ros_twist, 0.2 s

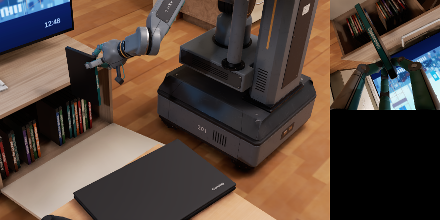R 188 632 512, 81 16 -56, 39 55 73, 7, tips 0 -6 146, 18 12 146, -6 2 145. Camera -888 1516 1327, 53 -61 -59, -74 -67 3

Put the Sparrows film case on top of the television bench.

twist: {linear: {x: 0.159, y: -0.063, z: 0.111}, angular: {x: -0.15, y: -0.03, z: -0.10}}
gripper: {position: 0.018}
thumb: {thumb_x: 0.000, thumb_y: 0.000, thumb_z: 0.000}
index: {index_x: 0.000, index_y: 0.000, index_z: 0.000}
middle: {middle_x: 0.000, middle_y: 0.000, middle_z: 0.000}
